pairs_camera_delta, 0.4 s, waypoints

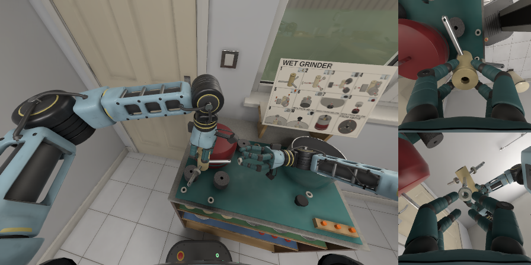R 161 87 480, -100 -4 -3, 1 30 -95, 22, tips 19 -18 131, 19 20 131, -19 14 130, -19 -15 130. L 15 70 446, 0 68 73, -39 67 -63, 18, tips 19 18 130, 19 -17 130, -19 -16 130, -19 16 130. Base. Camera 1443, 0 -68 -73

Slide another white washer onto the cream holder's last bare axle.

R: position x=-34 y=+1 z=+0 rotation rx=-0.1 ry=+1.9 rz=+0.6 grip=-14 thumb thumb_x=+0 thumb_y=+2 thumb_z=-1 index index_x=+0 index_y=-4 index_z=-1 middle middle_x=+0 middle_y=+0 middle_z=+0 ring ring_x=+0 ring_y=+0 ring_z=+0 | L: position x=-1 y=-1 z=+0 grip=-15 thumb thumb_x=-2 thumb_y=-24 thumb_z=-11 index index_x=+6 index_y=+39 index_z=-26 middle middle_x=+6 middle_y=+38 middle_z=-26 ring ring_x=+6 ring_y=-38 ring_z=-26 | base forward=+0 left=+0 turn_left=+0.0
